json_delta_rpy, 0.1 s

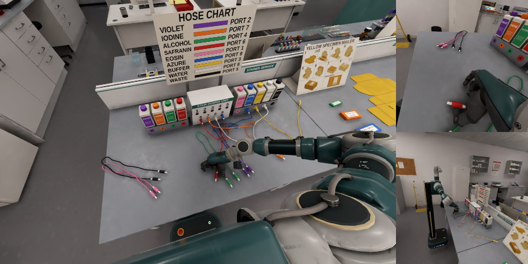R 311 -142 830, -37 26 -89, 60 80 -2, 41, tips 15 9 116, 15 85 117, 7 43 75, -9 40 66, -21 39 59. Base. Head -15 56. Camera 121 -24 1512, 54 -14 -83, -26 -97 0

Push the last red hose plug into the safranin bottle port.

{"arm": {"position": {"x": 2.2, "y": 3.0, "z": -0.3}}}
